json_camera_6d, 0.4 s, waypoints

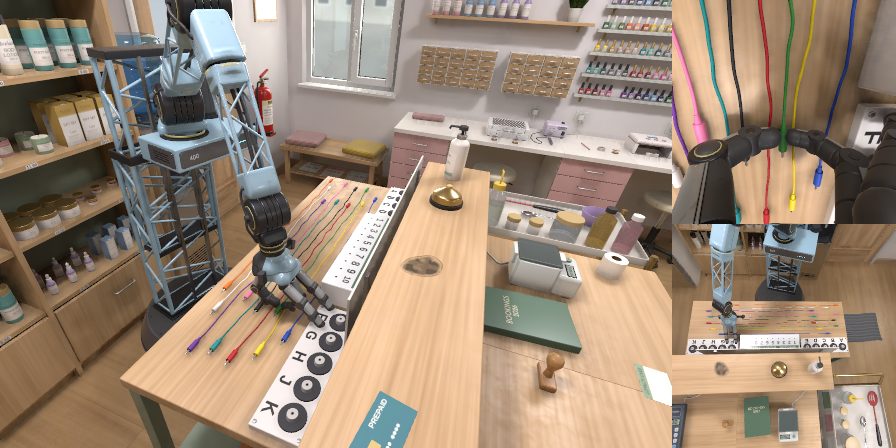R -143 214 929, 3 86 50, 93 16 -34, 5, tips 0 -16 158, 30 125 157, 0 12 161, -30 125 157. Camera 682, 4 -85 -52
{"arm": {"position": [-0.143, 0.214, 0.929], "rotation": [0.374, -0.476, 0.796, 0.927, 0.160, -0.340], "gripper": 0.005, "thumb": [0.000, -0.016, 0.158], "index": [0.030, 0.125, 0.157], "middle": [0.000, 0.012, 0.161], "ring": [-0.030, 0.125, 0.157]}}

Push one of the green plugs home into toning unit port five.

{"arm": {"position": [-0.142, 0.215, 0.930], "rotation": [0.374, -0.476, 0.796, 0.927, 0.159, -0.340], "gripper": 0.000, "thumb": [0.000, -0.013, 0.156], "index": [0.030, 0.118, 0.163], "middle": [0.000, 0.006, 0.158], "ring": [-0.030, 0.116, 0.164]}}
